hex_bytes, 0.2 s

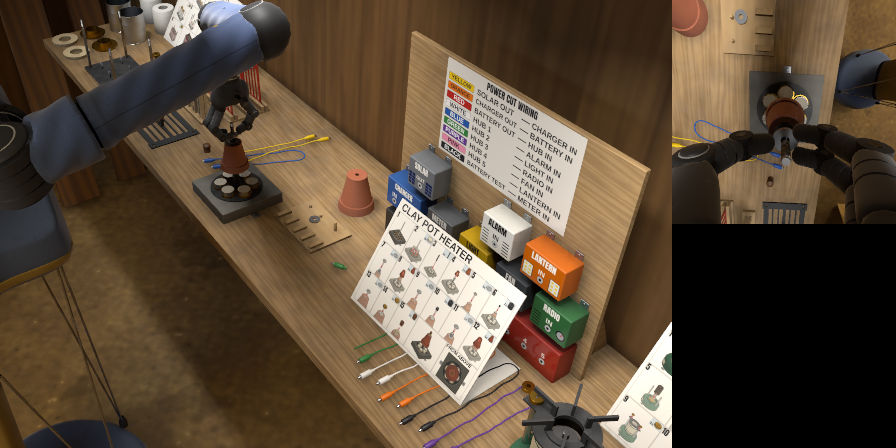R -277 1220 1902, 0 100 0, -83 0 -56, 20, tips 0 -22 158, 15 19 160, -15 21 160. Base. Camera 1439, 1 63 78, 100 -1 0

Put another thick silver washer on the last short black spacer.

800800800800800800E2D8007EC80980080080080081B811800800800
